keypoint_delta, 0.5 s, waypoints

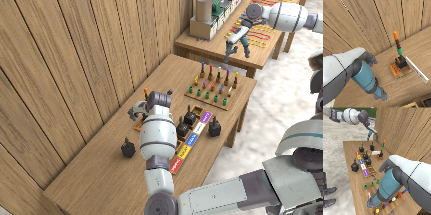R 353 951 1210, 9 94 -33, -97 0 -26, 74, tips 22 -6 153, 21 122 155, 8 54 93. L -152 1035 854, 4 100 5, 87 -1 -49, 108, tips 22 7 153, 30 -122 155, 6 -122 155. Base. Camera 1242, -5 74 67, 100 7 0

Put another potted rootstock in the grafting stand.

R500501500497499500505500502t500500500i500500500m500500500 L352528375534488565520485560t500500500i500500500m500499500 B500500500
